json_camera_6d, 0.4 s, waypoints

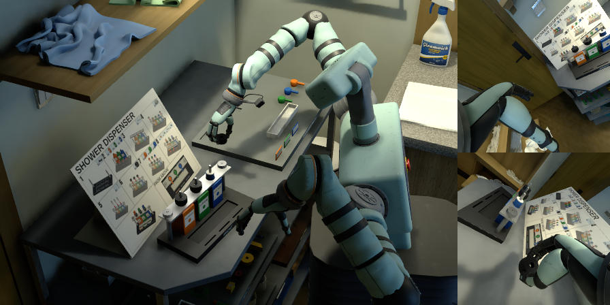R -22 -45 2031, 2 79 62, -82 36 -44, 26, tips 13 19 104, 21 58 105, 5 59 105. L 78 167 1436, 2 79 61, 99 7 -13, 81, tips 13 10 103, 18 -89 104, 3 -90 105. Base. Camera 1329, -2 -79 -61
{"right": {"position": [-0.022, -0.045, 2.031], "rotation": [0.571, 0.499, -0.652, -0.821, 0.364, -0.440], "gripper": 0.026, "thumb": [0.013, 0.019, 0.104], "index": [0.021, 0.058, 0.105], "middle": [0.005, 0.059, 0.105]}, "left": {"position": [0.078, 0.167, 1.436], "rotation": [0.148, -0.609, 0.779, 0.989, 0.072, -0.132], "gripper": 0.081, "thumb": [0.013, 0.010, 0.103], "index": [0.018, -0.089, 0.104], "middle": [0.003, -0.090, 0.105]}, "base": [0.000, 0.000, 0.000]}

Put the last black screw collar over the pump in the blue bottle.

{"right": {"position": [-0.039, -0.019, 1.932], "rotation": [0.702, 0.423, -0.573, -0.711, 0.443, -0.546], "gripper": 0.011, "thumb": [0.014, 0.030, 0.102], "index": [0.020, 0.054, 0.104], "middle": [0.005, 0.052, 0.103]}, "left": {"position": [0.078, 0.166, 1.436], "rotation": [0.148, -0.610, 0.779, 0.989, 0.073, -0.131], "gripper": 0.081, "thumb": [0.013, 0.010, 0.103], "index": [0.018, -0.089, 0.104], "middle": [0.003, -0.090, 0.105]}, "base": [0.000, 0.000, 0.000]}
